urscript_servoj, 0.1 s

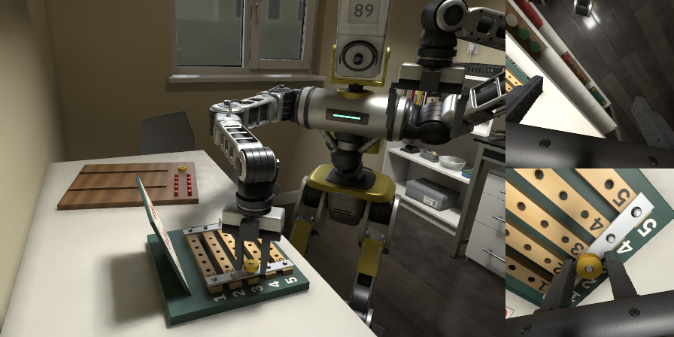R joints 89 8 -92 53 -89 88 -149, 566 -56 58, 0 0 -100, -23 97 0, 37. L joints 148 48 -108 111 -46 101 -119, 317 191 321, 0 0 -100, 0 100 0, 110. Torso joints 287. Base. Camera 1116 202 486, -84 -41 -35, -45 89 4
servoj([1.5614, 0.1439, -1.6087, 0.9258, -1.5528, 1.5292, -2.5927]) # right
rq_move(169) # right
servoj([2.5799, 0.8328, -1.8899, 1.9307, -0.7984, 1.7705, -2.0728]) # left
rq_move(0) # left
set_torso([0.287])
set_base([0.000, 0.000, 0.0000])

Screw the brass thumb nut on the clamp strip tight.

servoj([1.5615, 0.1439, -1.6087, 0.9258, -1.5527, 1.5291, -2.5940]) # right
rq_move(243) # right
set_base([0.000, 0.000, -0.0002])
